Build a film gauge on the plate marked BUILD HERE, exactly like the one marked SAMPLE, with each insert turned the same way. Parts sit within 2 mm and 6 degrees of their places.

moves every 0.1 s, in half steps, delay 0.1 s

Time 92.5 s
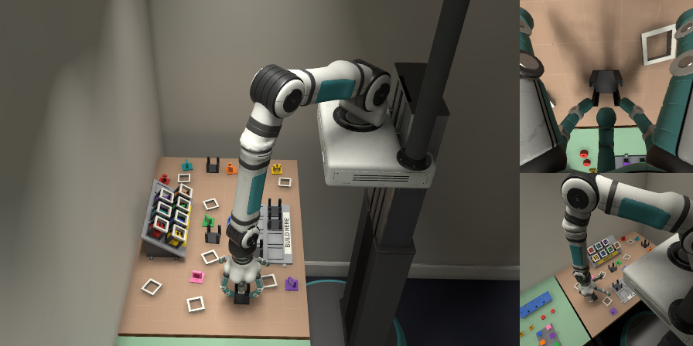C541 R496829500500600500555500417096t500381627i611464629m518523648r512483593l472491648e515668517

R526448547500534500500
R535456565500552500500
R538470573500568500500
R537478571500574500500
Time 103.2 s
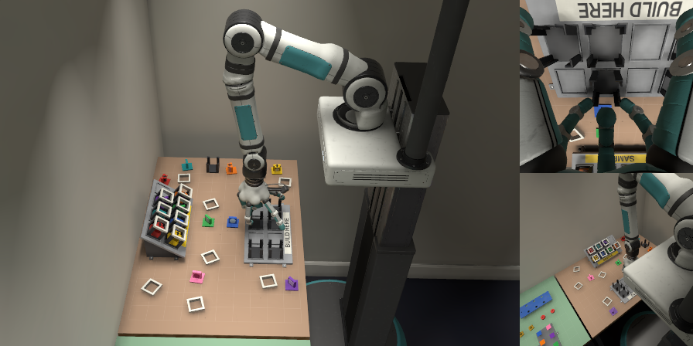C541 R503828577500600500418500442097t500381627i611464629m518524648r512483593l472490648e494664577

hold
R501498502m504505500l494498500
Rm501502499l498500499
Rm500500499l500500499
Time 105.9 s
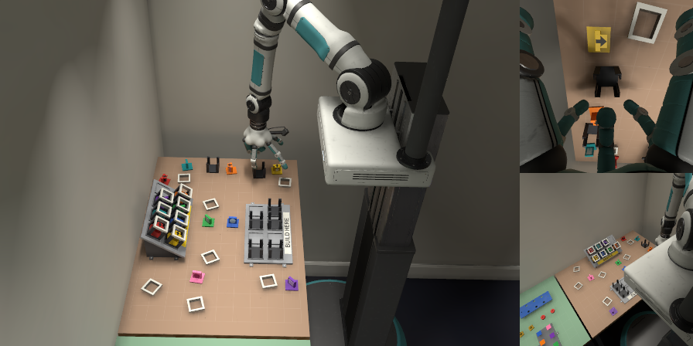C541 R506823645500600500425500434101t500381627i611464629m522530647r512483593l465488647e520661631

hold
R502498495
hold
hold
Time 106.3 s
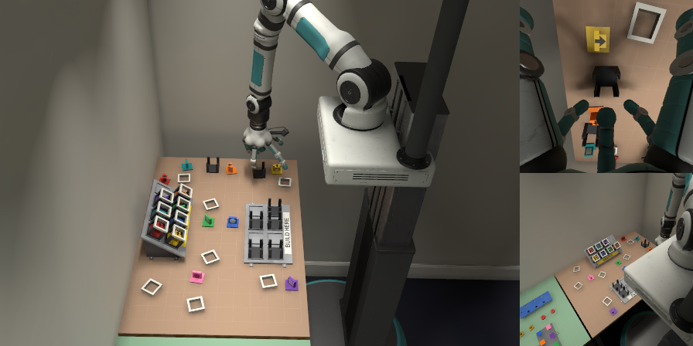C541 R506823644500600500425500434101t500381627i611464629m522530647r512483593l465488647e519661631

hold
R503514501
R503528501
R502530499
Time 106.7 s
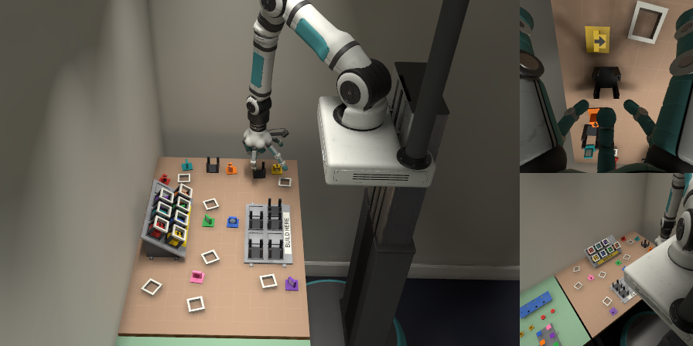C541 R506825644500600500425500434101t500381627i611464629m522530647r512483593l465488647e519662631

R502526499
R502514499
hold
hold
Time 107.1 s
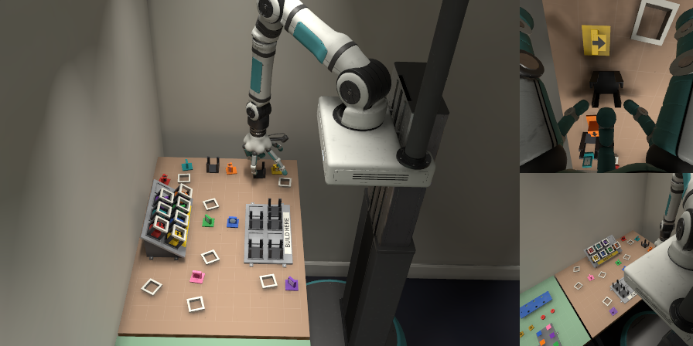C541 R506830645500600500425500434101t500381627i611464629m522530647r512483593l465488647e517667633

hold
Rm495494500l506502501
hold
Rm495494499l507502500
Rm497495499l507502499
Rm496494498l509503498
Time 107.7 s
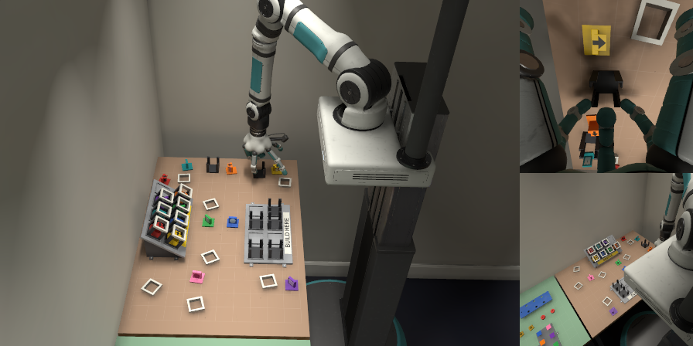C541 R506830645500600500425500434097t500381627i611464629m518525647r512483593l470490648e517667633

Rm494493498l509504497
Rm493493498l509506497
Rm491494497l510507496
Rm490493496l510508496
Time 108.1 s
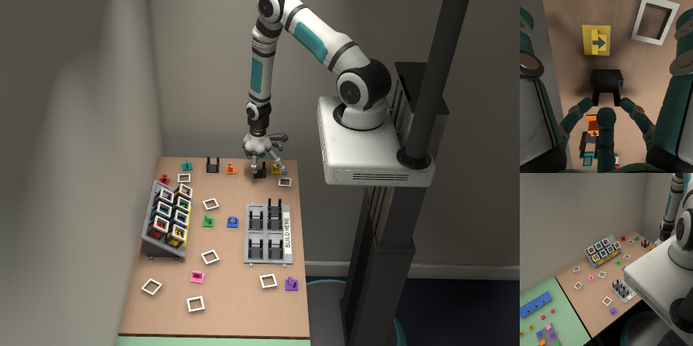C541 R506830645500600500425500434097t500381627i611464629m519523648r512483593l472490648e517667633

Rm488493495l511509495
hold
hold
R502488499
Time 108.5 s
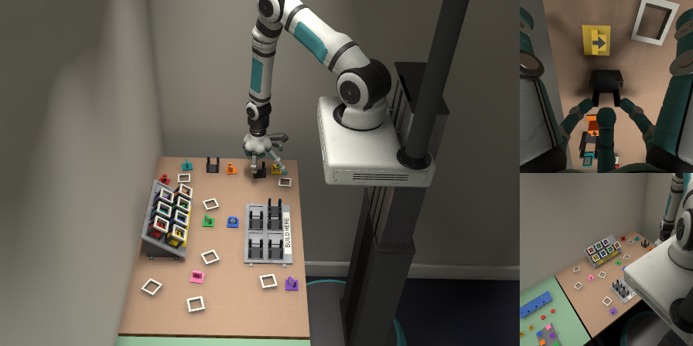C541 R506830645500600500425500434097t500381627i611464629m518524648r512483593l471491648e518667633

R502474495500498500500
R502458471500490500500
R503450439500478500500
R501458411500466500500
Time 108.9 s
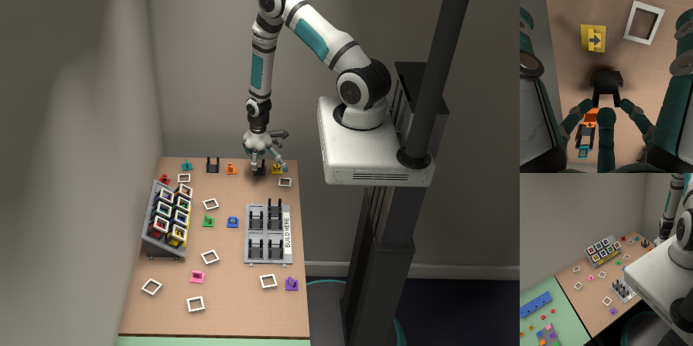C541 R506824640500600500429500430097t500381627i611464629m517525648r512483593l471491648e518662630

R501470394500454500500
R501476389500448500500
R503476393500444500500
R502478395500442500500
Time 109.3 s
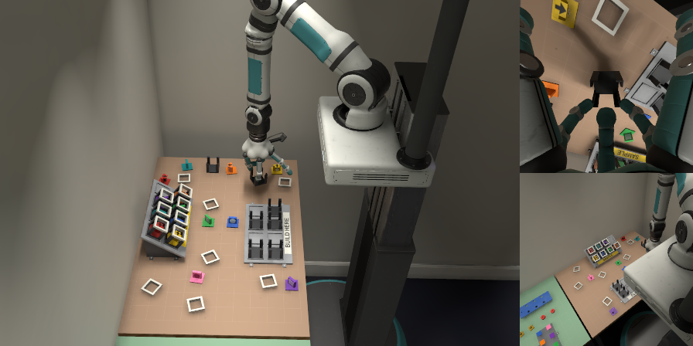C541 R505817617500600500458500409097t500381627i611464629m517525648r512483593l471491648e512654616

R503478397500440500500
R503480397500440500500
R503482397498440501500
R500486396498440501500
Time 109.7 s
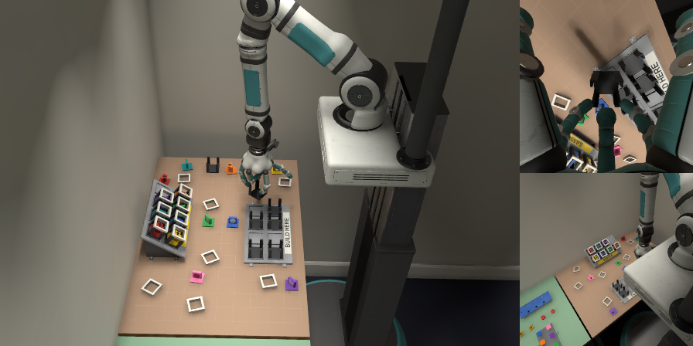C541 R506813594500600501503501400097t500381627i611464629m517525648r512483593l471491648e506649597

R499492394498442501500
R500498392498446501500
R501506394498452501500
R502532415500464500500
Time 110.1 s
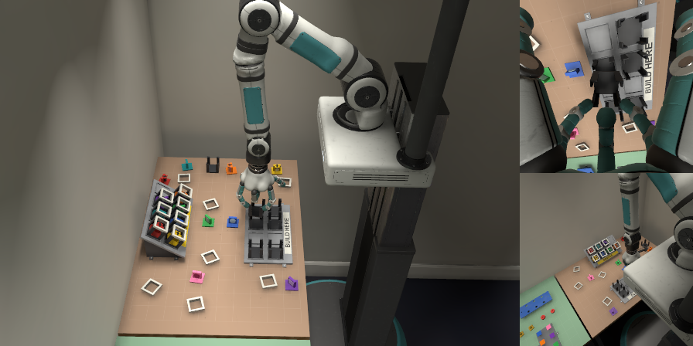C541 R505811573500600500541500409097t500381627i611464629m517525648r512483593l471491648e504647573

R499556441500476500500
R499558470497488499500
R502544490
R502522499498500501500
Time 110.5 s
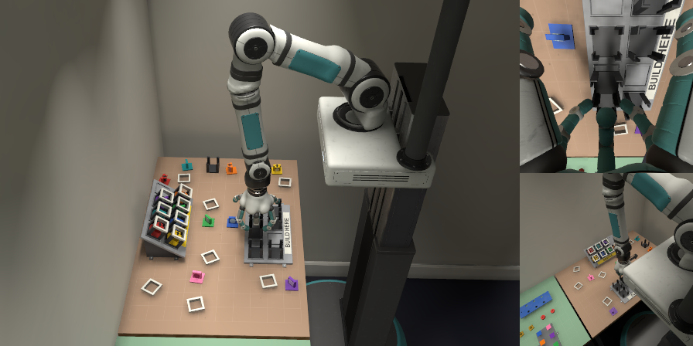C541 R505822558500600500559500419097t500381627i611464629m517525648r512483593l471491648e499657557

R503506501
hold
hold
hold
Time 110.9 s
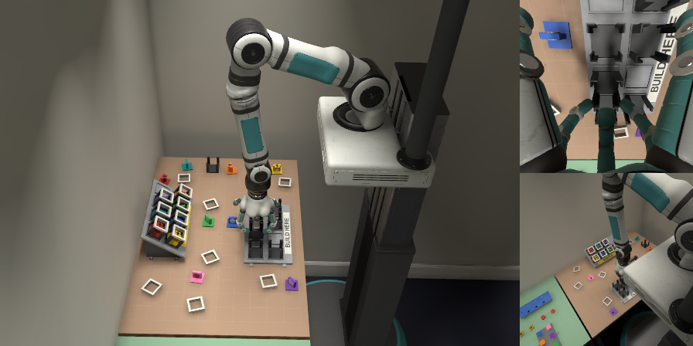C541 R506824558500600500559500419097t500381627i611464629m517525648r512483593l471491648e498660557

hold
R500498504
R501498506
hold
hold
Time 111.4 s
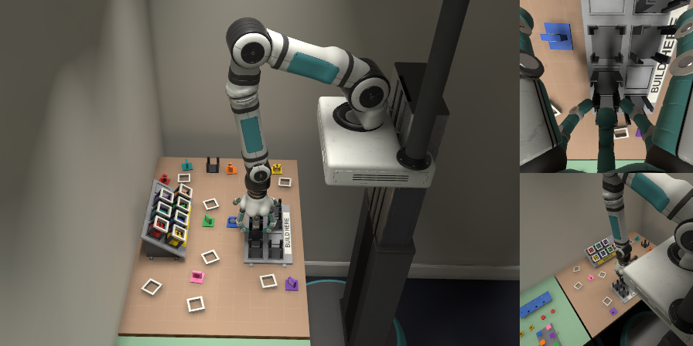C541 R505824559500600500559500419097t500381627i611464629m517525648r512483593l471491648e498660557

hold
R504504503500498500500
R504510505
R502512504
R501512502
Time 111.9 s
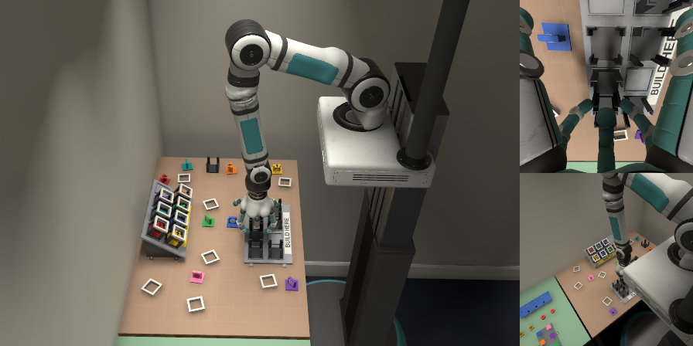C541 R506826559500600500559500419097t500381627i611464629m517525648r512483593l471491648e497662558

R501510502
R502508504
hold
hold
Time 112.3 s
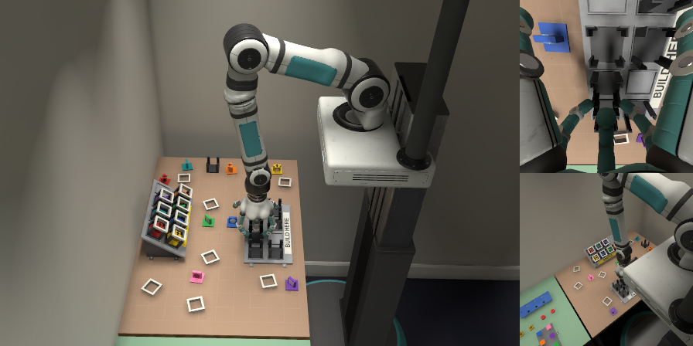C541 R505828559500600500559500419097t500381627i611464629m517525648r512483593l471492648e496664557

hold
Rm503504500l495498500
Rm504506500l493498500
hold
Rm504505500l494498500
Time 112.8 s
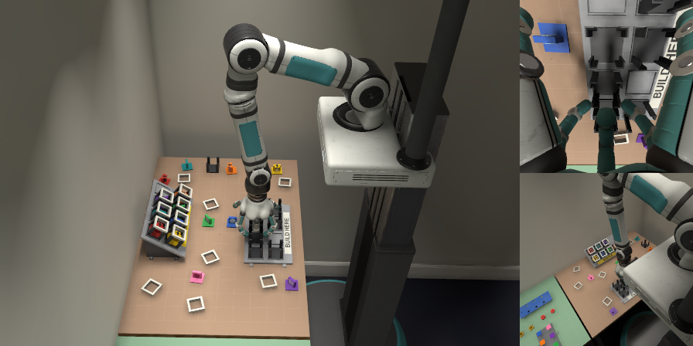C541 R505828559500600500559500419100t500381627i611464629m519529648r512483593l467491648e496664558

Rm502501499l499499499
Rm501499499l501499499
hold
R503498501
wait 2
R501486502
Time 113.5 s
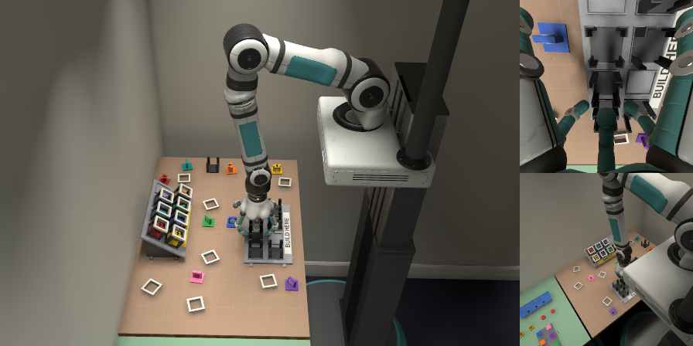C541 R506828559500600500559500419102t500381627i611464629m522530647r512483593l465489647e496664557

R497472508
R485472543
R467478580
R454488605
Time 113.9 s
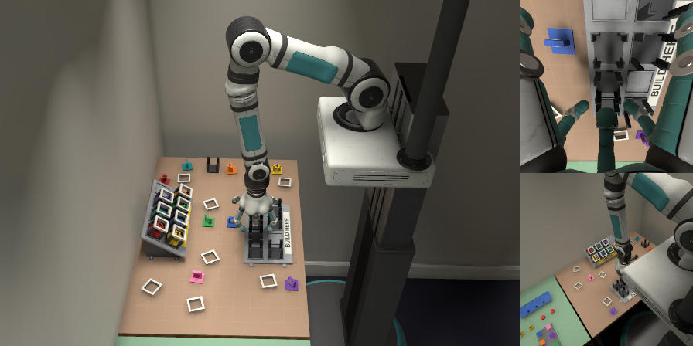C541 R504824563500600500559500419102t500381627i611464629m522530647r512483593l465489647e497660562

R449494614
R450496616500502500500
R449496617
R449498617
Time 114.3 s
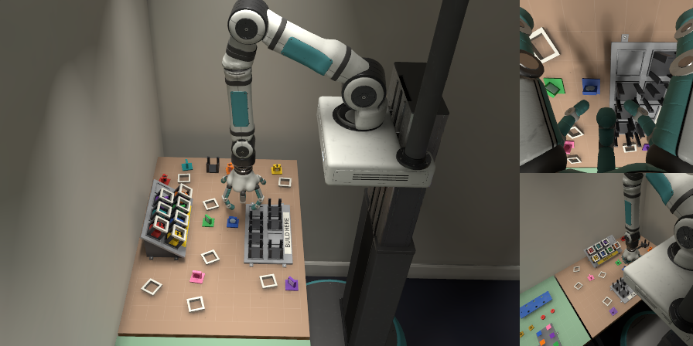C541 R493822587500600500559499419102t500381627i611464629m522530647r512483593l465489647e498658587

R448496615
R446496616501502502500
R449496617
R449496617500500500500
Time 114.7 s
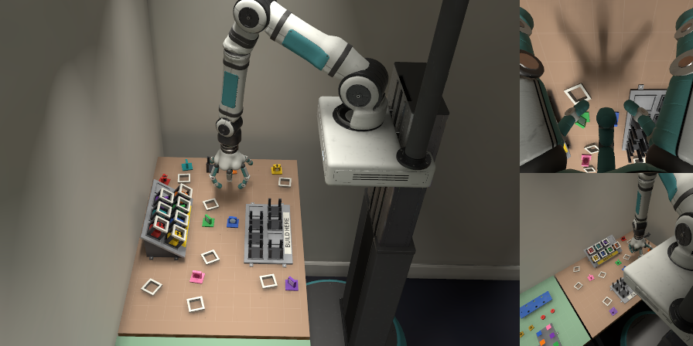C541 R481822613500600500558500418102t500381627i611464629m522530647r512483593l465489647e502660604

R449496614500500500500
R453498608
R458498595
R469504570503502501500
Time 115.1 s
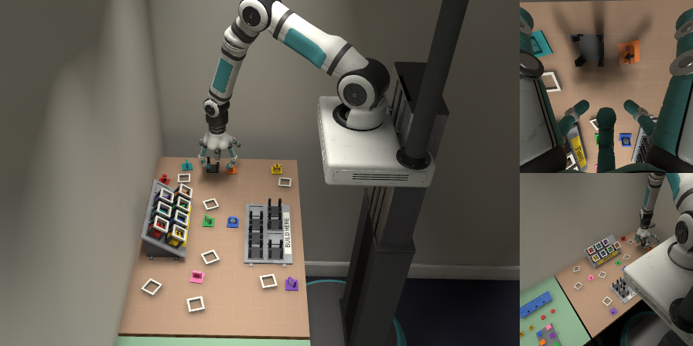C541 R469822638500600499558499418102t500381627i611464629m522530647r512483593l465489647e505666617

R481510544
R491508519
R500502504
R502498499
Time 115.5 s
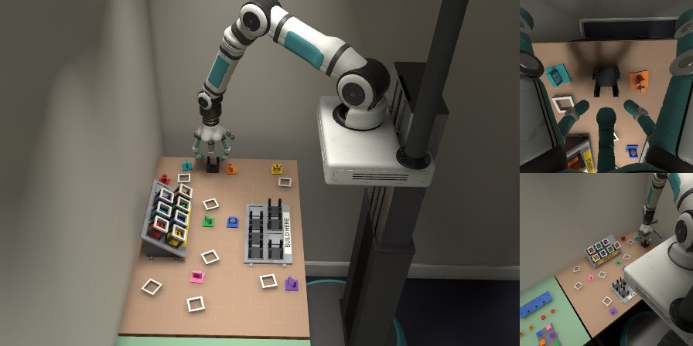C541 R464823649500600500557500418102t500381627i611464629m522530647r512483593l465489647e506672621

hold
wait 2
R501498497
R502498495
hold
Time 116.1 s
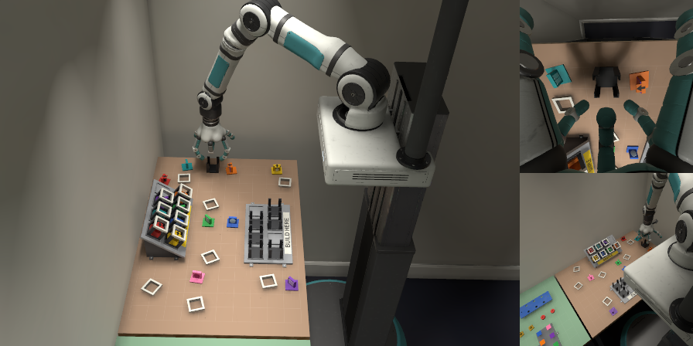C541 R464824649500600500557500418102t500381627i611464629m522530647r512483593l465489647e506672621

hold
hold
R502512499
R502528499
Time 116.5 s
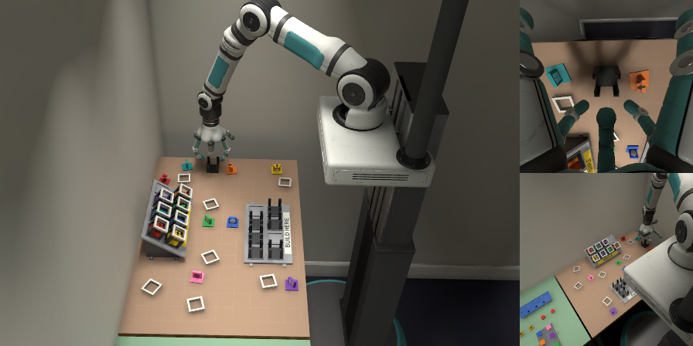C541 R464824649500600500557500418102t500381627i611464629m522530647r512483593l465489647e506672621

R502532499
R502526499
R502512499
R502502499
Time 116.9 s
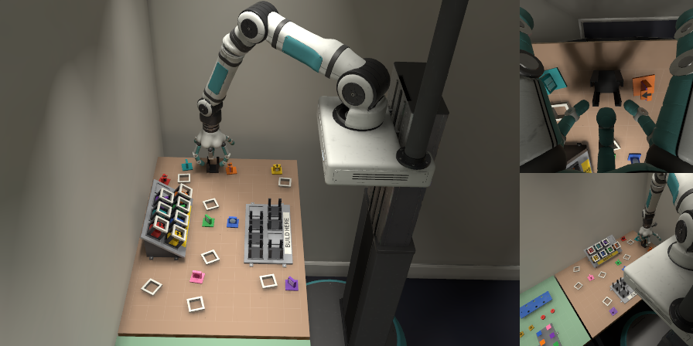C541 R464830649500600500557500418102t500381627i611464629m522530647r512483593l465489647e504677622

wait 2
Rm496494500l507502500
hold
Rm495494500l507502500
Rm496495499l506502499
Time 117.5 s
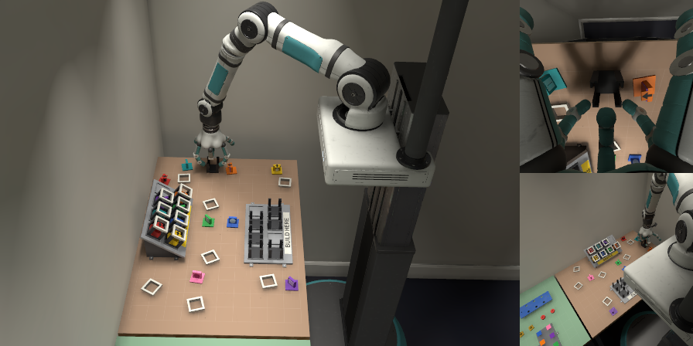C541 R464830649500600500557500418099t500381627i611464629m519527647r512483593l469490647e504678622

Rm495493498l508502498
Rm494492498l509503498
Rm493492497
Rm492492496l509506497
Rm490491495l511507496
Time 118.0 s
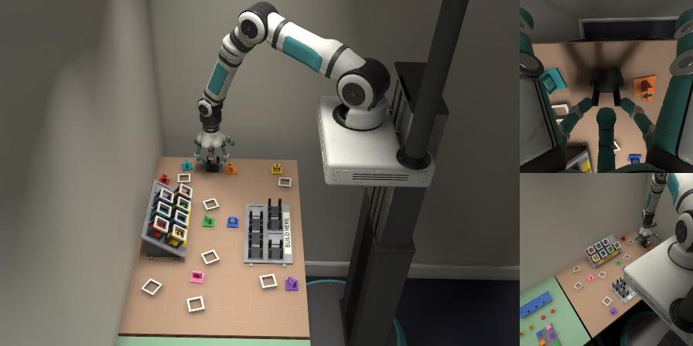C541 R464830649500600500557500418097t500381627i611464629m518523648r512483593l472489648e504678622

Rm489492495l511509495
hold
hold
R502486499
R505472496
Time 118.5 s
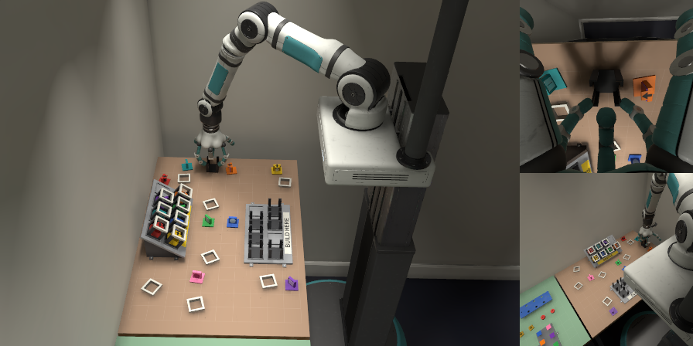C541 R464830649500600500557500418097t500381627i611464629m518524648r512483593l472490648e504678622

R516454477500498500500
R531444453
R546450428
R559466409
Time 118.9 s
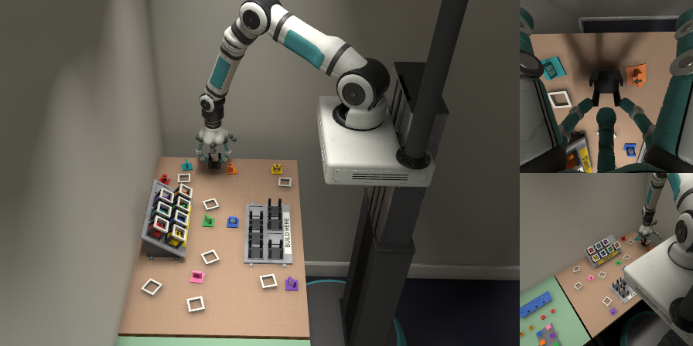C541 R467822644500600500557500418097t500381627i611464629m518524648r512483593l472491648e506668619

R564480400
R564488400
R564490400
R564488400
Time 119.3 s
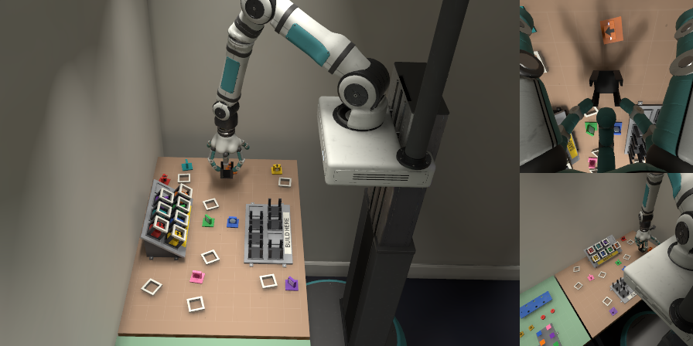C541 R480817623500600501557501418097t500381627i611464629m518524648r512483593l472491648e507656609

R565488399
R565490399
R564490402499498498500
R564490402
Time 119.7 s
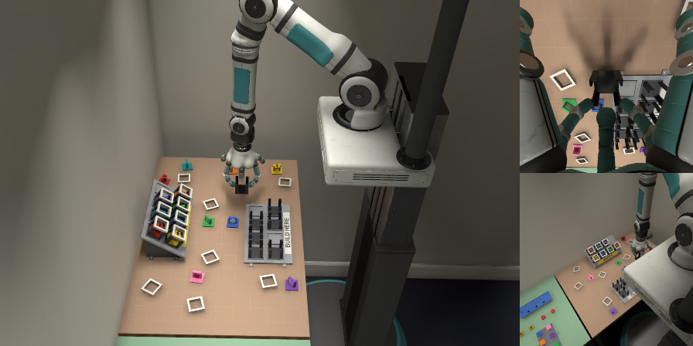C541 R494814600500600500557500418097t500381627i611464629m518524648r512483593l472491648e505650597

R564492400
R565494399498500501500
R566498401
R563504404
